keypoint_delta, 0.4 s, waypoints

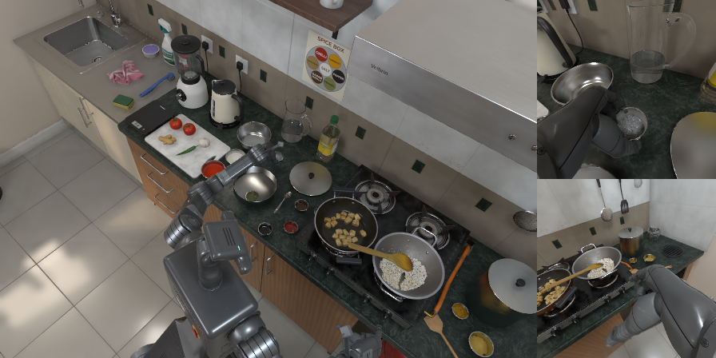R 327 1145 318, -1 71 70, 100 0 1, 72, tips 15 -12 123, 15 105 124, 6 44 75, -10 40 66, -22 39 60. L 111 1427 1196, 49 87 9, 18 0 -98, 34, tips 15 -12 124, 15 -79 126, 6 -43 67, -9 -40 59, -21 -40 54. Base. Camera 1499, 4 80 60, 100 -5 0

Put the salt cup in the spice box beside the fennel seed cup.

R500500500494499500503500500t500500500i500500501m500500500r500501501l500500500 L489473477487499476517500447t500487499i501512499m500500497r500500499l500499498 B500500500
